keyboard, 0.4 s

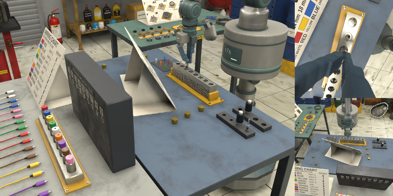R 187 598 1400, 1 100 1, 88 -2 48, 4. Base. Camera 726, -1 50 87, 100 2 0

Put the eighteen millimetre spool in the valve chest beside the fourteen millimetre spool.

> f30 x4
